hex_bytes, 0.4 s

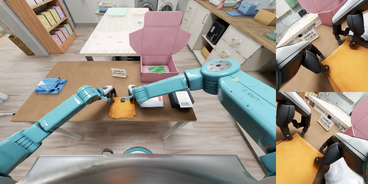R -54 533 341, -19 98 0, -18 -3 98, 19, tips 15 23 124, 15 71 125, 7 44 74. L -162 532 334, 20 98 0, -12 2 -99, 19, tips 15 -23 124, 15 -70 125, 7 -43 74. Base. Head 0 54. Camera 1365, 0 81 58, 100 0 0

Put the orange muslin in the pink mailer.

8027FD866800800800CB78008008008008008008008008008047FD8657FA8077F3CC8800800800800800800800800800800800800800800
